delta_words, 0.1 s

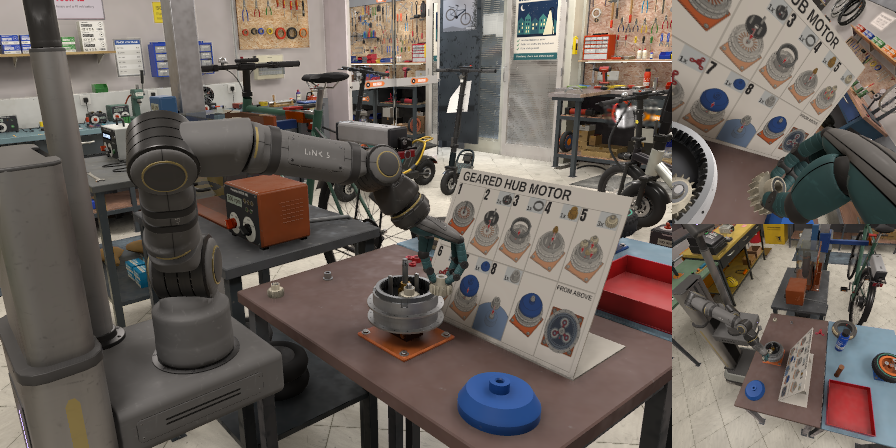R 159 362 866, 0 100 0, 100 0 5, 11, tips 13 27 104, 18 51 105, 3 50 105. Base. Camera 520, -1 29 96, 100 4 0

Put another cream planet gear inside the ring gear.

R right 15 up 54 away 20 cw 7 close 11t502515494i499489496m500494497 B500500500
